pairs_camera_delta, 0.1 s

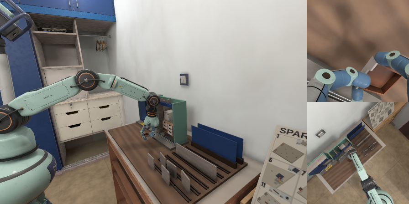R -15 221 882, -4 94 32, -71 -26 65, 38, tips 0 10 129, 31 17 147, -32 17 147. Base. Camera 476, -8 -97 -21

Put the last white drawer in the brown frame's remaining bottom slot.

position x=-1 y=-4 z=+0 rotation rx=+1.2 ry=+14.5 rz=+3.1 grip=-15 thumb thumb_x=+0 thumb_y=+0 thumb_z=+0 index index_x=-18 index_y=-2 index_z=-5 middle middle_x=+18 middle_y=-2 middle_z=-5
